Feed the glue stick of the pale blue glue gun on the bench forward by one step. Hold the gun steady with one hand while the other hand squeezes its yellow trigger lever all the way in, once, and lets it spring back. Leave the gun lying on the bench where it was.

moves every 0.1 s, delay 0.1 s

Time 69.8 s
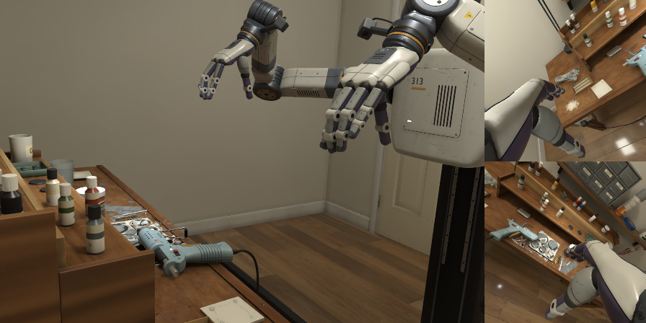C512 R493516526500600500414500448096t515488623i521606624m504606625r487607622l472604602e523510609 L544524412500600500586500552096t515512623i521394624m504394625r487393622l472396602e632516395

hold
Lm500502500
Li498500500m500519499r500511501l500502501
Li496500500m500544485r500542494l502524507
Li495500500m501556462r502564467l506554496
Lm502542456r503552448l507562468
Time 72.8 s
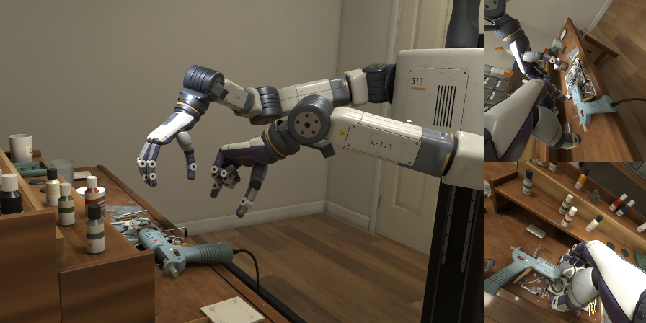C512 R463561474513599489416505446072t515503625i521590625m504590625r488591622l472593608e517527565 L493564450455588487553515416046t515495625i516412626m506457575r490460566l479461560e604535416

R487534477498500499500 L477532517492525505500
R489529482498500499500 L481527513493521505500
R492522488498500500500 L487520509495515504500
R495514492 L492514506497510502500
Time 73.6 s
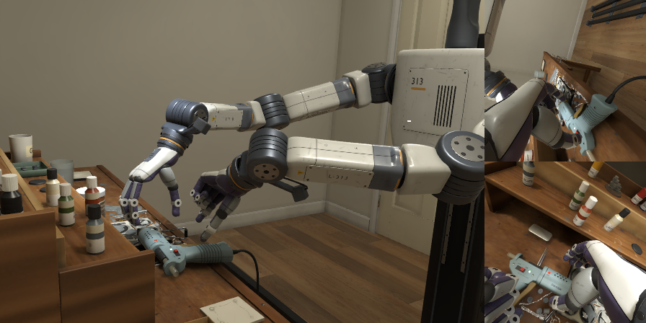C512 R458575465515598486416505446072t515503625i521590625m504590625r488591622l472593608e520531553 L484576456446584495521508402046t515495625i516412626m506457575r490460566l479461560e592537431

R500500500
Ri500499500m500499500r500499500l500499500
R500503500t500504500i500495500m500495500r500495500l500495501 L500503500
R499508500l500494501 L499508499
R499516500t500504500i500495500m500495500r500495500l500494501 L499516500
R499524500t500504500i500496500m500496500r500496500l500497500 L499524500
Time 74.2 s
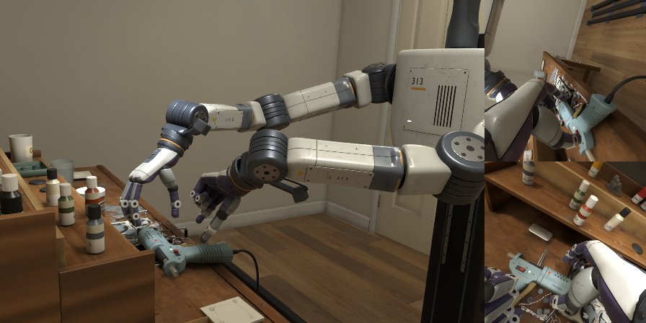C512 R458577465515598486416505446065t515506625i521586625m504586625r488587622l472587609e520532552 L483578456446584495521507402046t515495625i516412626m506457575r490460566l479461560e592538432

R499527500t500504500 L499527501
R499525500m500499500r500498500 L499524500
R500518500t501513499i500493500m500496500 L500518500
R501512500t500505500i500497500m500498500 L500513500
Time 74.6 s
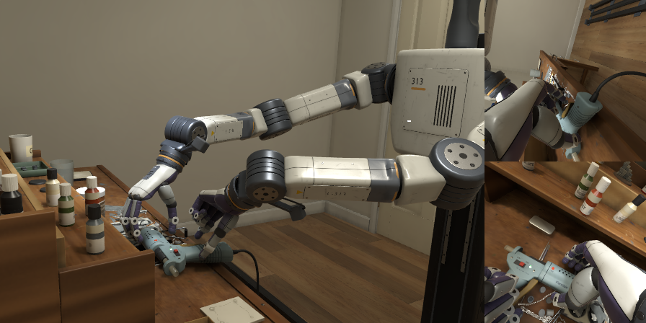C512 R458587465515598486416505446055t515512624i521582626m504583625r488583622l472585609e522535551 L483589456446584495521508402046t515495625i516412626m506457575r490460566l479461560e592542435

R500507500t500499500i500501500m500499500 L500507500
Rm500502500
hold
Rm500501500
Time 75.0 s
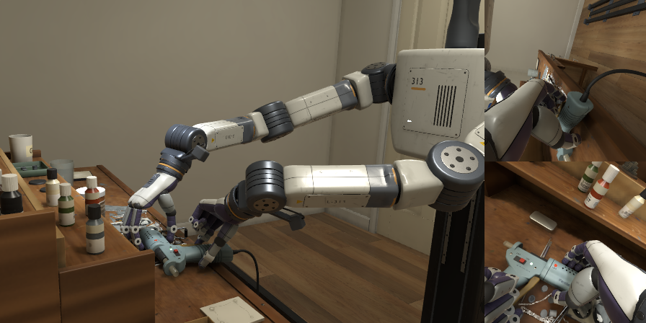C512 R458589465515598486416505446055t515512624i521582626m504582625r488583622l472585609e522536550 L483590456446584495521508402046t515495625i516412626m506457575r490460566l479461560e592543436

hold
Rt500507500i500493500m500493500r500493500l500492500
Rt500512500i500488500m500488500r500488500l500487500
Rt500512500i500488500m500488500r500488500l500488500
Rt500503500i500499500m500500499r500495500l500496500
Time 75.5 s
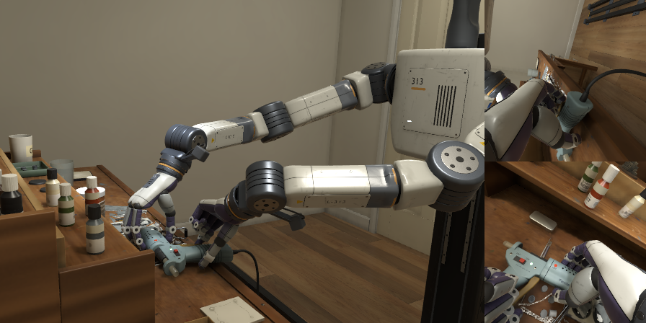C512 R458589465515598486416505446041t515518625i521574626m504573626r488572622l472572609e522536551 L483590456446584495521507402046t515495625i516412626m506457575r490460566l479461560e592543436

Rt501513497i500495498m500500499
Rt502524493i500490497m500498498r500498499
Rt502528492i499486497m500494499r500496499
Rt502527492i499483497m500491498l500499500
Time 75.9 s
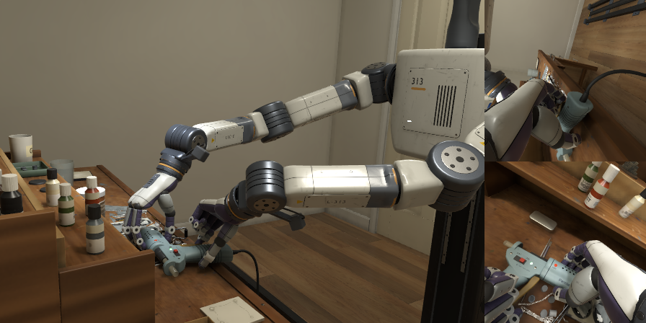C512 R458589465515598486416505446039t516521624i521575625m504575625r487573622l472573609e522536551 L483590456446584495521507402046t515495625i516412626m506457575r490460566l479461560e592543436

Rl500498500
hold
hold
Rt501527492
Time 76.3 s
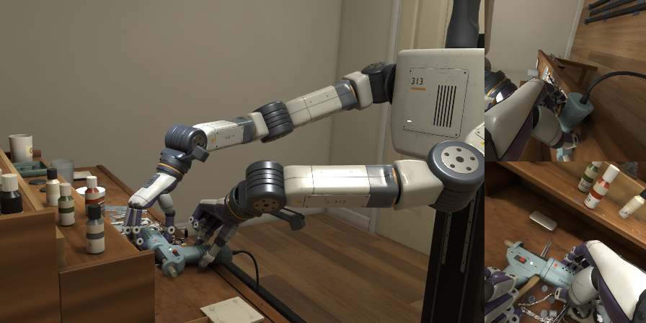C512 R458589465514598486416505446039t516521624i520575625m504574625r487573622l472572609e522536551 L483590456446584495521507402046t515495625i516412626m506457575r490460566l479461560e592543436

Lt500496500i500505500
L500500499t500490500i500511500
L500500497t500490500i500511500
Lt500490500i500511500
L500500497t500491500i500498500
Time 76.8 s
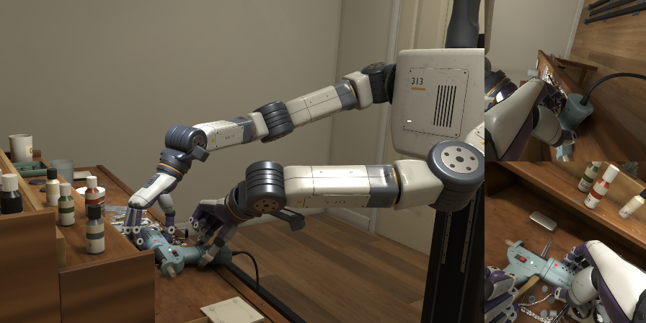C512 R458589465514598486416505446039t517521624i520575625m504574625r487572622l472572609e522536551 L483590456446584495521508402032t515486625i515420626m506457575r490460566l479461560e592542436

Lt500502500i500501500
L500500498t501489498i501517497m500500498r500500498l500500498
L500500499t502476494i503534492m500500497r500500497l501500497
Rt498527492r501496499 L500500498t503463488i505540486m500500497
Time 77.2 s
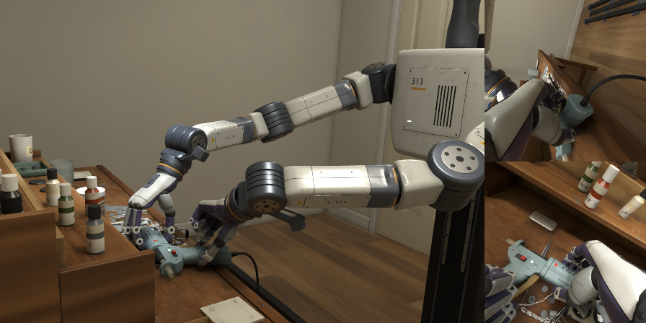C512 R458589465514598486416504446039t517521624i520575625m504574625r487572622l472572609e522536551 L483591455446584495521508402029t515484624i515423625m506456573r490460565l479461558e591542436

Li504537487m500500497r500500497l501499497
Lt503461486i502533487m500500497r500500497
Lm500500497l500500498
R502500500 L499498499t508462485m500500497r500500497l500500498
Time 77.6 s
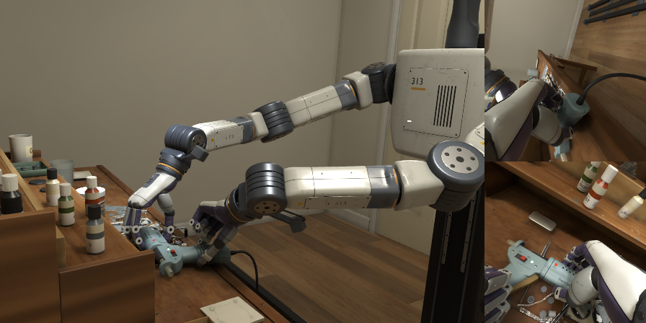C512 R457589465514598486416505446039t516521624i520575626m504574625r488572622l472572609e522536551 L483591455446584495520508402019t513478624i515431624m506456569r490460561l479460555e592542436

Lt507463486m500500497l500500498
hold
Li504533486m500500497r500499497l500499498
Lt506468489i504530488r500500498
L499499500t502485496i500514496m500500499r500500499l500500499
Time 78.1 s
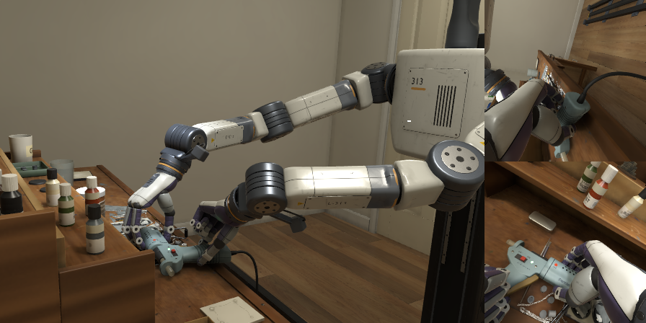C512 R458589465514598486416505446039t516521624i520575626m504574625r488572622l472572609e522536551 L483591455446584495520508402018t515477624i519431625m506456565r490460558l479460553e591542436

L500499501t498501500i497500500m500500502r500501502l500501501
Rt498527492r500496499 L500500502t497503500i497498500r500500502
L499499502t499504500i499496500
Lt500512499i498488500m500500503r500500502l500500502
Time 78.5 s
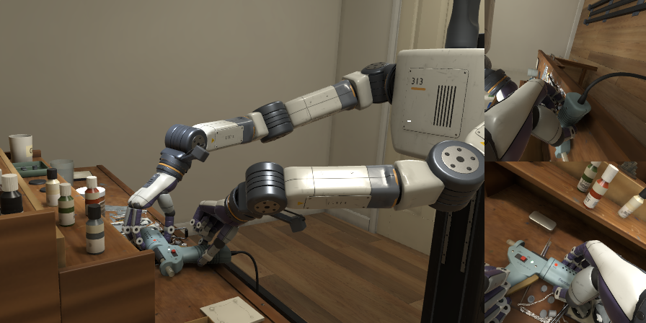C512 R458589465514598486416505446039t516521624i520575626m504574625r487572622l472572609e522536551 L483591455446584495520508402026t514482624i517426625m506456567r491460559l478460553e592542436

L499499501t501515500i498483500m500500505r500499503l500500503
Lt501515499i498483499m500500505r500500504l500500503
Lt501505500i499490499m500500504l500500503
Lt501499500i500502500m500500503r499500503
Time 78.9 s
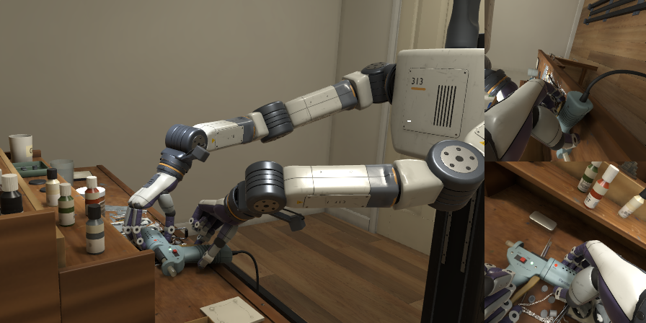C512 R458589465514598486416505446039t515521624i520575626m504574625r487573622l472572609e522536551 L483590455446584495521507402052t515498624i515406625m506457572r491460563l478461557e591542436

Lt500496501i500506501r500500502
Lr500500502l501500502
Rt498525493i501484496
Rt499512498i500492499m500496499r500498500 L500498500
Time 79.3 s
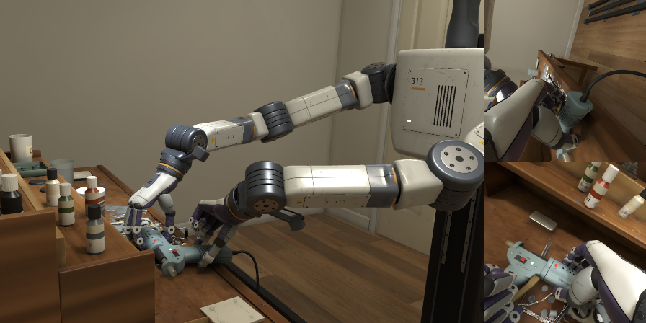C512 R458589465514598486416505446039t515521624i521575625m504574625r487573622l472572609e522536551 L483590455446584495521507402045t515494624i515412626m506457574r490460566l479461559e591542436

Rt500499500i500501500m500501500r500501500 L500495500
R500497500t500498500i499503500m500503500r500503500l500503500 L501488500
R500494500t500497500i500505500m500505500r500505500l500505500 L503481500
R501486501t500488500i500511500m500512500r500512500l500515500 L506473499e507491483
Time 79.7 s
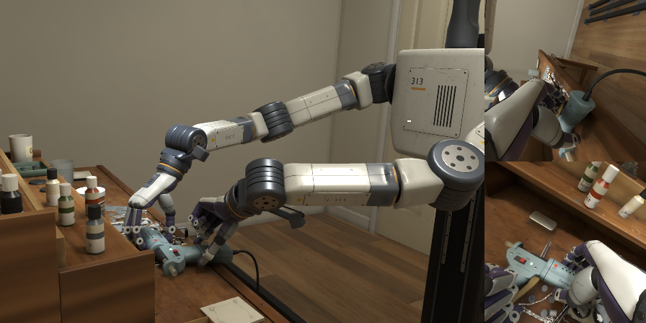C512 R458588465515598486416505446045t515518624i520578626m504577625r487576622l472574609e522535551 L483586456446584495521508402045t515494625i515412626m506457574r490460566l479461559e592541434

R501479502t500486500i500511500m500511500r500512500l501514500 L510467498e510489478
R503469506t500490500i500507500e495494512 L515464496
R504461511 L520464496
R506457517i501500500l500501500 L524465495
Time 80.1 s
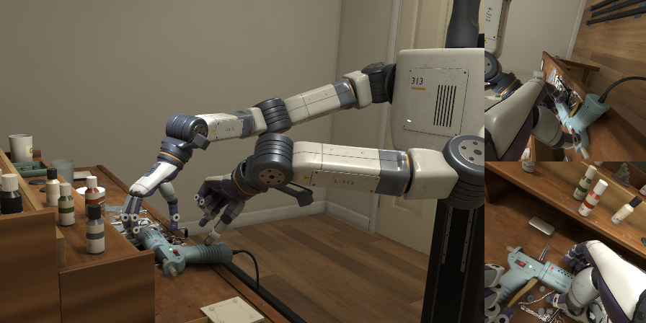C512 R459577467514598486416505446067t515506624i520588626m503588625r487587622l473588609e520533555 L489573454446584495521507402045t515494625i515412626m506457574r490460566l479461559e597538425

R508458522t500501500l500502500 L527468495
R510461527 L530471494
R512465531l500501500 L532475493
R511472529 L528480494
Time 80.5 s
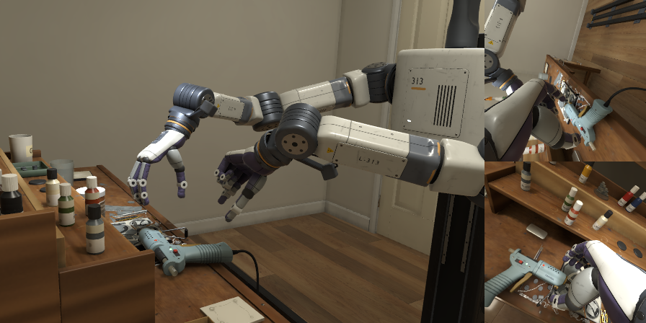C512 R462562477514598486416504446067t515506624i521587626m503588625r487587622l473590609e517529568 L500561452446584495521507402045t515494625i515412626m506457574r490460566l479461559e606536415

R509480523 L521487496
R505489513 L511493498
R502496506
hold
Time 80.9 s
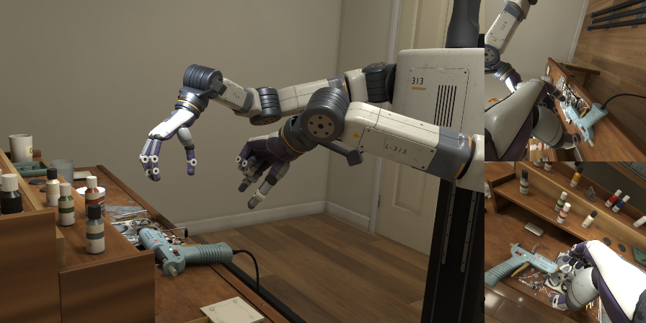C512 R465556483514598486416504446066t515506624i521587626m503588625r487587622l473590609e517527575 L506558451446584495521507402045t515494625i515412626m506457574r490460566l479461559e611535411

hold
hold
hold
hold
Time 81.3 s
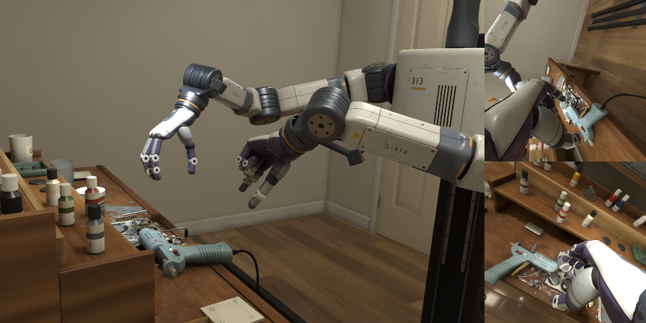C512 R465556484515598486416505446066t515506624i521587626m503588625r487587622l473590609e517527575 L506558451446584495521507402045t515494625i515412626m506457574r490460566l479461559e611535411

hold
hold
hold
hold
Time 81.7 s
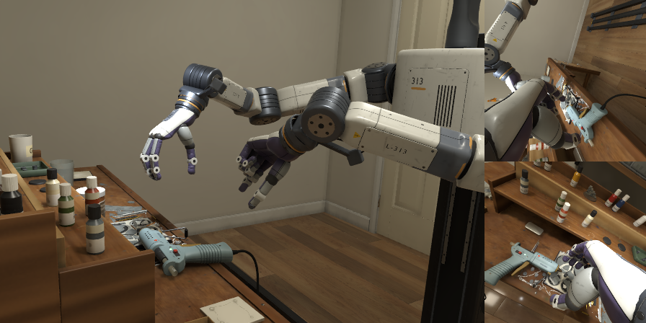C512 R465556484515598486416505446066t515506624i521587626m503588625r487587622l473590609e517527575 L506558451446584495521507402045t515494625i515412626m506457574r490460566l479461559e611535411

hold
hold
hold
hold
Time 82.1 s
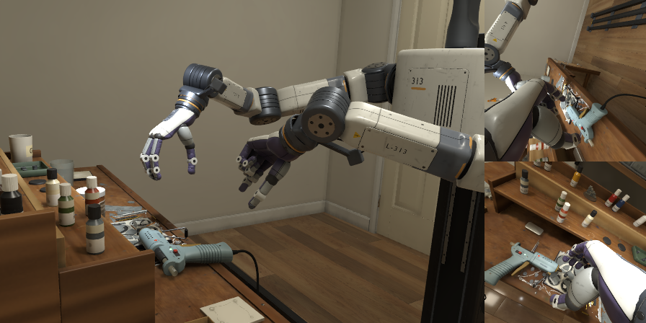C512 R465556484515598486416505446066t515506624i521587626m503588625r487587622l473590609e517527575 L506558451446584495521507402045t515494625i515412626m506457574r490460566l479461559e611535411

done
